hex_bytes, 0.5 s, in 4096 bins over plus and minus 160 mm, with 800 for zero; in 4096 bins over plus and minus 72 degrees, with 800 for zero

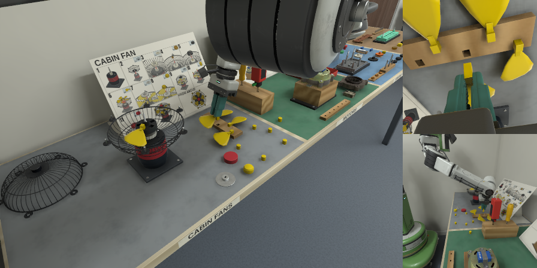R 22 462 757, -27 94 -20, 61 0 -79, 9. Base. Camera 531, -4 59 81, 100 7 0

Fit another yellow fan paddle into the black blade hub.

3D47E93DD86580592DFFD800800800
